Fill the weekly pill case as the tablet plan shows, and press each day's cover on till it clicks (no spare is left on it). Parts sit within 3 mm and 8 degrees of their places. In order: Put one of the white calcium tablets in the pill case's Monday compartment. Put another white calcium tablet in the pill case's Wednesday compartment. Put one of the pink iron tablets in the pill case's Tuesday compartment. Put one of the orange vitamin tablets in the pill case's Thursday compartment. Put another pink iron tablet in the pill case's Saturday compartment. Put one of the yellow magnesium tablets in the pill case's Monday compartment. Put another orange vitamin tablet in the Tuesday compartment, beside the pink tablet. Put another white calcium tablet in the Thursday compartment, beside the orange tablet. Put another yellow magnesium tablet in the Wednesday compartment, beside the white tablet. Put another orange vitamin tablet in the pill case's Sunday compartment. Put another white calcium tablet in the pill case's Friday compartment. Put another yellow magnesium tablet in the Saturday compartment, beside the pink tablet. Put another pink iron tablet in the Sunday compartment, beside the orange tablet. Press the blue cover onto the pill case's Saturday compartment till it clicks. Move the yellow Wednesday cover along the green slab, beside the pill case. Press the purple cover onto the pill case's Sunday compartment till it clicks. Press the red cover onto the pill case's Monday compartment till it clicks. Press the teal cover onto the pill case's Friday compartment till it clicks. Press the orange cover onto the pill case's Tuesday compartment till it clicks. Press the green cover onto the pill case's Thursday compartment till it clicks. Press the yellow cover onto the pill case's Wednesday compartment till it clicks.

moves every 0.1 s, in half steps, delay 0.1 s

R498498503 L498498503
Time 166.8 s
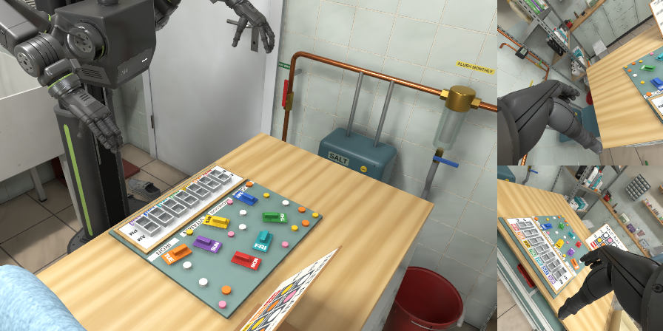C535 R425617439500600500594500467080t513490603i518589604m503590605r489590602l476588586e344543480 L506590526500600500405500533081t513510603i518411604m503410605r489410602l476412586e472541610

B502497498
B508490491
R500500500 B515479482
B522468474
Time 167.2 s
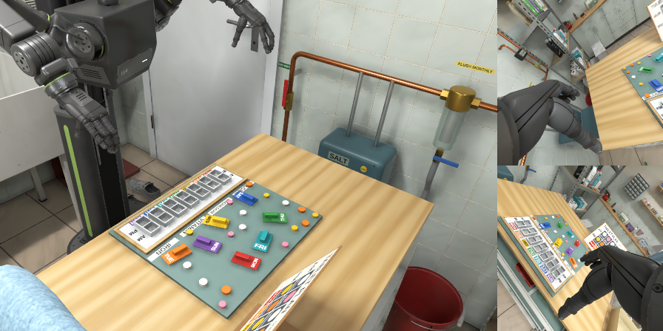C535 R423616435500600500594500465080t513490603i518589604m503590605r489590602l476588586e343543476 L506589520500600499406500535081t513510603i518411604m503410605r489410602l476412586e474541602

B528459468
B533453462
B536449458
B537447456
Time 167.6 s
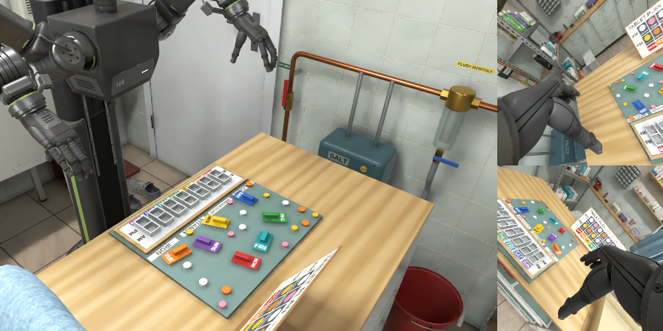C535 R414617407500600500589500455080t513490603i518589604m503590605r489590602l476588586e339543458 L506590483500600500411500545081t513510603i518411604m503410605r489410602l476412586e482541570

B536447457
L497498505 B534450460
B530456464
B525464470
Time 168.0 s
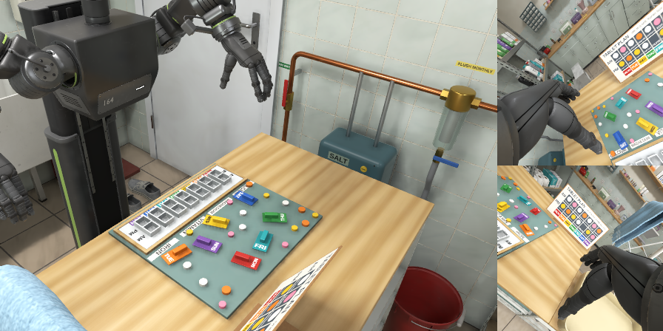C535 R399618379500600501583500444080t513490603i518589604m503590605r489590602l476588586e331543440 L500590443500600501417500555081t513510603i518411604m503410605r489410602l476412586e487541534

B519473478
B512483486
hold
hold
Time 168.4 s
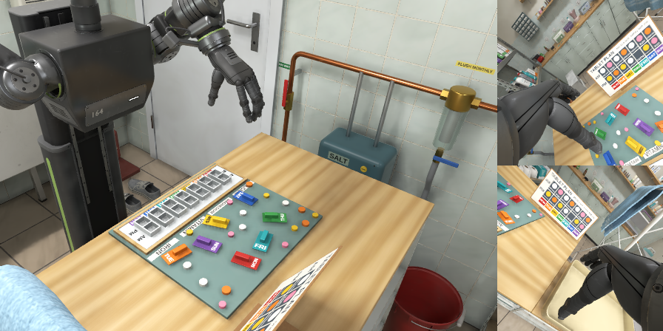C535 R393617370500600501580500441080t513490603i518589604m503590605r489590602l476588586e327543434 L496590429500600501419500559081t513510603i518411604m503410605r489410602l476412586e488541520

hold
hold
hold
hold
